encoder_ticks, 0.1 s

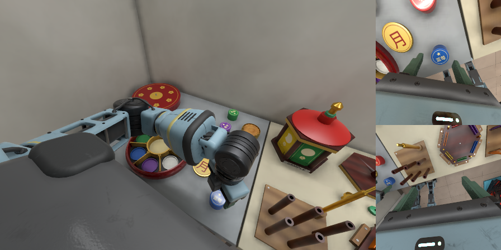R joints 131 64 -85 124 -73 102 -119, 389 -290 282, 1 1 -100, 0 -100 -1, 110. L joints 90 24 -80 121 70 -101 58, 364 60 76, 0 1 -100, -57 -82 -1, 72. Torso joints 429. Base. Head 34 46. Camera 168 45 539, 57 39 -72, 56 -83 0
3538,2780,1081,3453,1220,3209,698,110,3069,2327,1140,3419,2848,897,2704,72,429,0,0,2048,2437,2572

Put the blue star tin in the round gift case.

3536,2781,1081,3453,1219,3208,697,110,3070,2327,1126,3416,2842,911,2703,72,429,0,0,2048,2436,2572
